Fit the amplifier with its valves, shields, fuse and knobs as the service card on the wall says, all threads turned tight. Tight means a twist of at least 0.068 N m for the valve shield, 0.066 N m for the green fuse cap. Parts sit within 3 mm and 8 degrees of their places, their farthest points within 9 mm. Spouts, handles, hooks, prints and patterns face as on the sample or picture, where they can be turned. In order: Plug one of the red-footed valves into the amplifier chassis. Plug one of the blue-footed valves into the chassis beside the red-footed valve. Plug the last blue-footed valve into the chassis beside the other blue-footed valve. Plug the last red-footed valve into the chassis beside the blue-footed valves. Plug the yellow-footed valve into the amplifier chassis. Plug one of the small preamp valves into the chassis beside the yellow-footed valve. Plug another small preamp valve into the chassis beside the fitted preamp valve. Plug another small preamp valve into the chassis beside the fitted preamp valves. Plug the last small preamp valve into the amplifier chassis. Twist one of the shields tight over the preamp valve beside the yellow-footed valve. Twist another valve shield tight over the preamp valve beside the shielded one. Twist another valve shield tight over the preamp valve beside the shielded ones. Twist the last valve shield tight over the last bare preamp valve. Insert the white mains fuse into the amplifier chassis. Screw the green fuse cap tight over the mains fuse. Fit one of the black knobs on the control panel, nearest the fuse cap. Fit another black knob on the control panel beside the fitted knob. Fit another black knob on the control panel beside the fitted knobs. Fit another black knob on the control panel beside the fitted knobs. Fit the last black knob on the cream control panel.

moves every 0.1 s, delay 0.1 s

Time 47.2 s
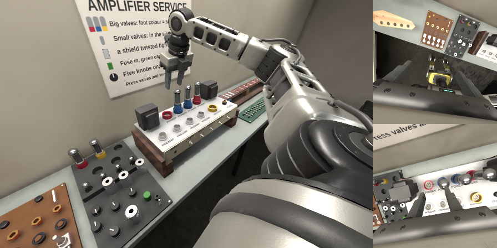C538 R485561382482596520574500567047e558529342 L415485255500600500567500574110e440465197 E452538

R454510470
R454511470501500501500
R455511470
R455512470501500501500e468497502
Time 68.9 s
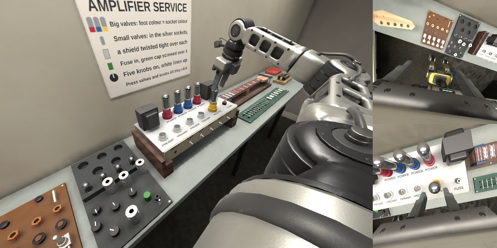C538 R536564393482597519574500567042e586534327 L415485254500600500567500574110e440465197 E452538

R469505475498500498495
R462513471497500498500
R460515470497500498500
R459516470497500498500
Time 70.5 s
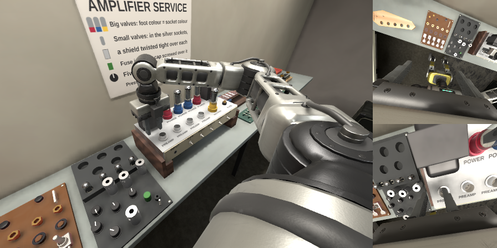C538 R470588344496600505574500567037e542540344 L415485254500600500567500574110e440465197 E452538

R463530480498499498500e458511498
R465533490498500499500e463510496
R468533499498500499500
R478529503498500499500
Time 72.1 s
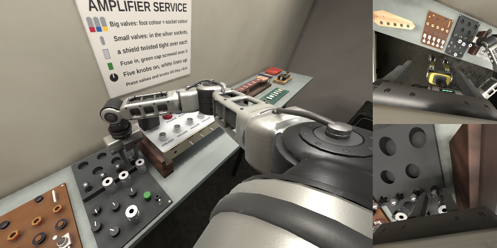C538 R449616338499600500573501568037e521552341 L415485254500600500567500574110e440465197 E452538

R500507501
R500504500
R500502500
hold
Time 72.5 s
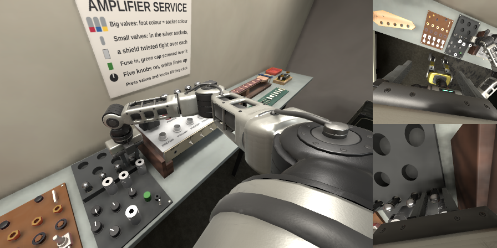C538 R449619338500600500574500568037e521553340 L415485254500600500567500574110e440465197 E452538

R500500500500500500463
hold
hold
hold
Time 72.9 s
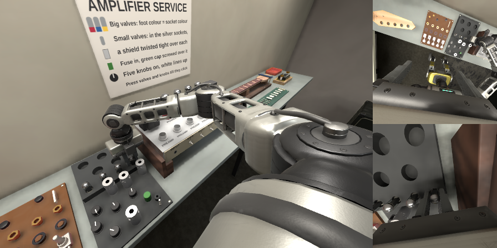C538 R449619338500600500574500568021e521553340 L415485254500600500567500574110e440465197 E452538

hold
hold
R500492500
R500481500
R502467500
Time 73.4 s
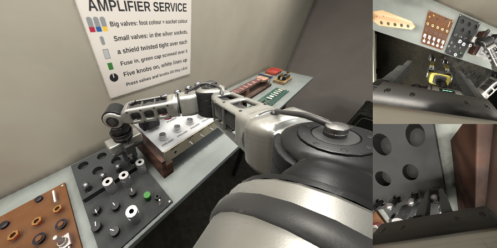C538 R449615338499600500574500568021e521551341 L415485254500600500567500574110e440465197 E452538

R504456501
R510451502e510476506
R517453505
R526459511
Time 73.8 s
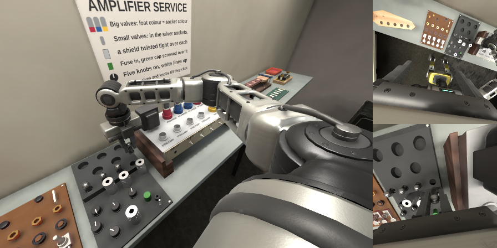C538 R454596339499600500574500568021e526542343 L415485254500600500567500574110e440465197 E452538

R533467518
R538476525
R540483528
R540488530
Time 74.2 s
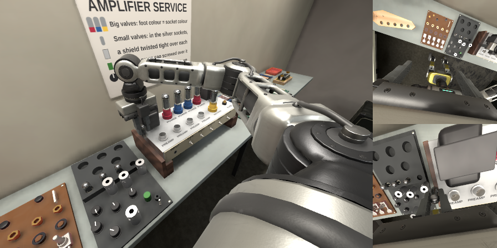C538 R469584349499600500574501568021e541538344 L415485254500600500567500574110e440465197 E452538

R541491531
R542493531
R543494530e533494494
R544494529
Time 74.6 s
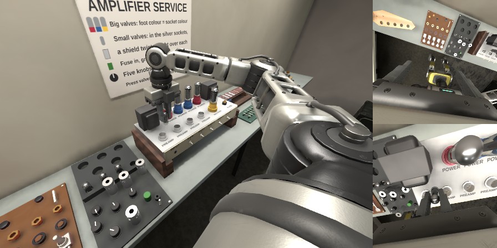C538 R488581362499600500573501568021e557536342 L415485254500600500567500574110e440465197 E452538

R543494529
R543494529
R543495529
R543499528
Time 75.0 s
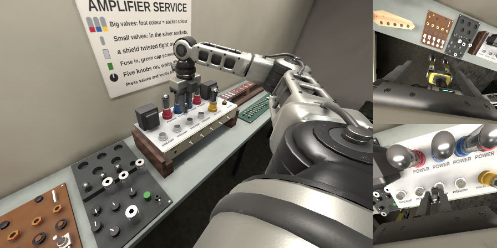C538 R507578375499600500573501568021e568535338 L415485254500600500567500574110e440465197 E452538

R540503526
R528508519
R514511511
R505508504
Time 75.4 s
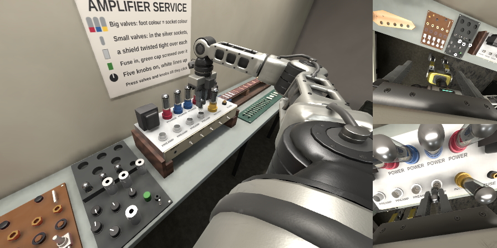C538 R519581383499600500573501568021e573536336 L415485254500600500567500574110e440465197 E452538

hold
hold
hold
R499505500
R499510500
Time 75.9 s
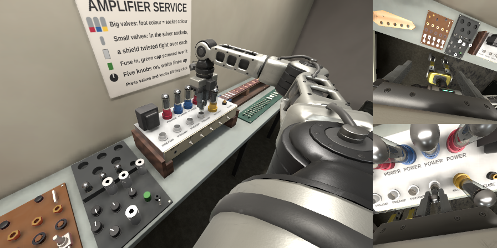C538 R520582383500600500574500568021e573536336 L415485254500600500567500574110e440465197 E452538

R500512500
R500513500
R500514500
R500514500
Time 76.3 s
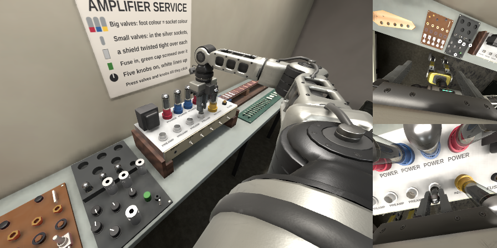C538 R519588383500600500574500568021e574537335 L415485254500600500567500574110e440465197 E452538

R500514500
R500519500
R500520500
hold
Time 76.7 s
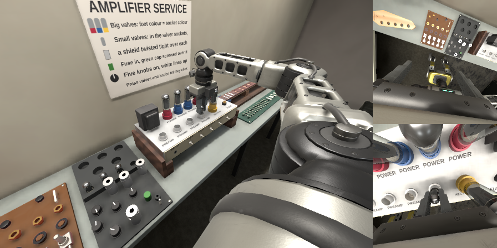C537 R519589384499600501574500568021e573537337 L415485254500600501567499574110e440465198 E452538

hold
R500512500
R500505500
R500501500
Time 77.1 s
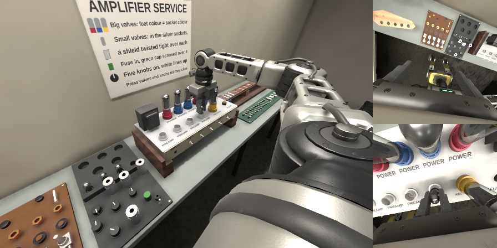C538 R519588383500600500574500568021e574537336 L415485254500600500567500574110e440465197 E452538

R500498500
hold
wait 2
R500498500500500500510
hold
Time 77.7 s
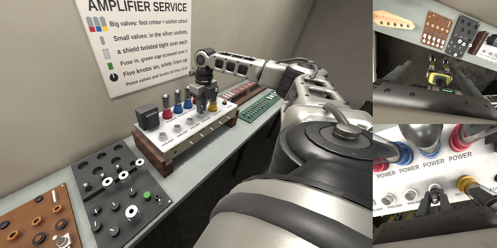C538 R519588383500600500574500568021e574537335 L415485254500600500567500574110e440465197 E452538

hold
hold
hold
hold
R500492500
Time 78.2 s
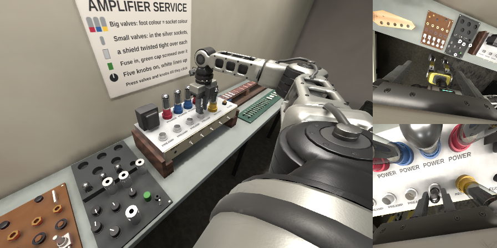C538 R519588383500600500574500568031e574537335 L415485254500600500567500574110e440465197 E452538

R500482500
R500474500
R498472499
R489478492e494493503 Le501500500
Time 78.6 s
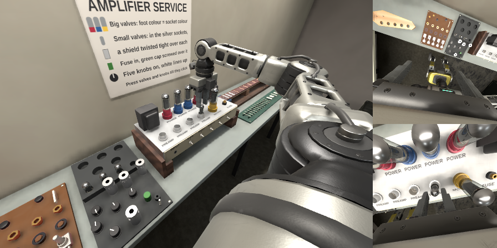C538 R519578383500600500574500568031e573536336 L415485254500600500567500574110e440465197 E452538

R477487484500500500506
R466498476
R459507471
R457512469
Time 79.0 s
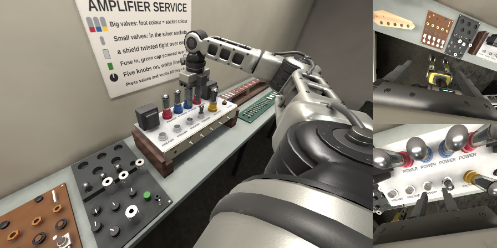C538 R506576373500600500574500568037e568535338 L415485254500600500567500574110e440465197 E452538

R457513470
R457514470
R457514470500500500500
R458514470e467503508
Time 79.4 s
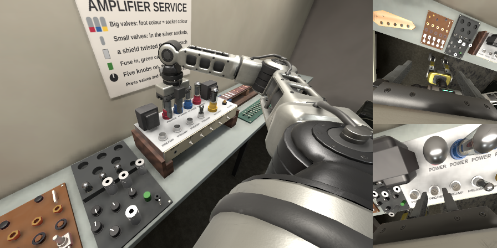C538 R487582360500600500574500568037e556537342 L415485254500600500567500574110e440465197 E452538

R458514470e467503506
R457513470e462503505
R457514470
R457515471
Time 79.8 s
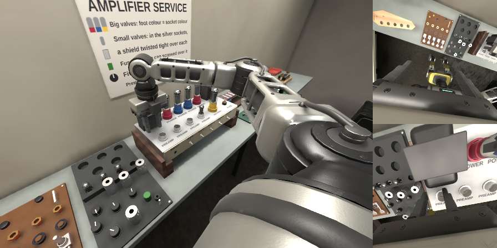C538 R468588347500600500574500568037e540538344 L415485254500600500567500574110e440465197 E452538

R458516472
R459520473
R460524474
R463528476
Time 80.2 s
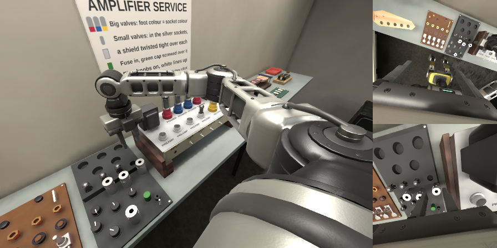C538 R450596335500600500574500568037e522543342 L415485254500600500567500574110e440465197 E452538

R467530479
R478526486
R489519493e490506495
R496511498
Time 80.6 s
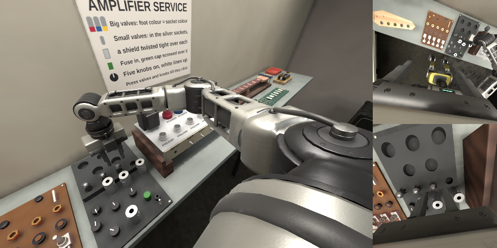C538 R440608329500600500574500568037e511548338 L415485255500600500567500574110e440465197 E452538

hold
hold
hold
hold
R501506500
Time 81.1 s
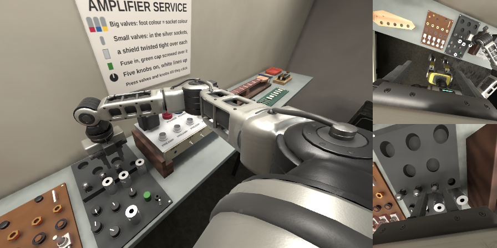C538 R440609329500600500574500568037e511549338 L415485254500600500567500574110e440465197 E452538

R501513500
R501518500499501500500
R500519500
R500516500500500500500
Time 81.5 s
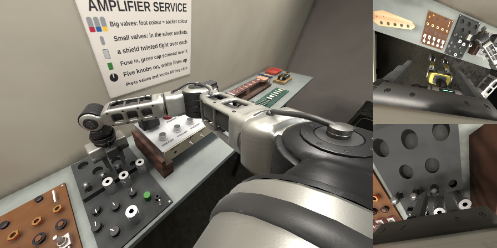C538 R440615329500600499574501567037e511552338 L415485254500600500567500574110e440465197 E452538

R500512500
R500507500
R500504499
R500502500
